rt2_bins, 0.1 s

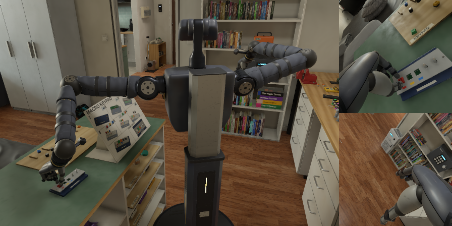R 460 -401 290, 0 0 -100, 100 0 0, 96, tips 15 -12 123, 21 106 124, 4 106 125, -13 107 122, -28 104 102. L -131 625 51, 0 0 -100, -53 -85 0, 1, tips 15 -35 125, 16 -57 126, 7 -44 74, -10 -40 66, -21 -39 60. Base. Camera -983 264 714, 90 -12 -41, -14 -99 -2

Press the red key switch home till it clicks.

0 128 128 128 128 128 128 0 128 128 128 128 128 128 128 128 128 128 128 128 128 128 128 128 128 126 128 128 128 255 128 128 128 128 125 129 128 128 128 128 128 128 128 128 128 128 128 128
